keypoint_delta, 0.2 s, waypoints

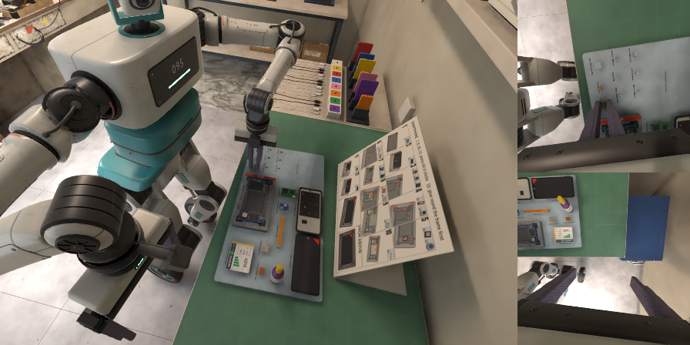R -155 491 134, 0 100 0, -35 0 -94, 128. L 27 675 601, 0 100 0, 98 0 -17, 14. Base. Camera 1505, 5 77 64, 100 -6 0

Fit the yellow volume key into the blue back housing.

L500500500496499501505499499 B500500500
